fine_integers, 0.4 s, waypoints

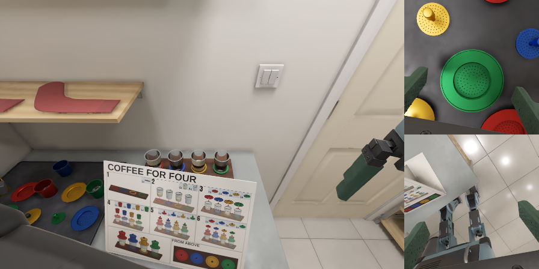R 300 -198 414, 0 0 -100, -14 -99 0, 110. L 204 780 49, -26 14 -96, 50 86 0, 104. Base. Head 15 40. Camera 135 22 620, 74 20 -64, 26 -97 0
29961,-19772,41387,31326,-2230,41,11000,20434,78002,4892,-7449,-27510,-1058,10398,0,0,0,2617,6984

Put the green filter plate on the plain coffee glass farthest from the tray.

29960,-19765,41379,31324,-2228,35,11000,20649,78306,2002,-7466,-27508,-1082,10398,-16,-7,-2,2587,6977
